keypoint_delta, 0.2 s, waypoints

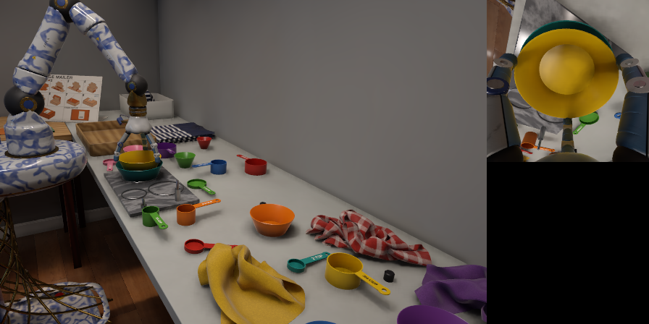R -358 404 1202, 0 100 0, 85 0 53, 142, tips 0 -84 145, 71 40 146, -71 40 146. Base. Camera 503, 1 33 95, 100 -4 0

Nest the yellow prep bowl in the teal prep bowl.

R500515500507501504492500495t501503501i495496502m503499501 B500500500
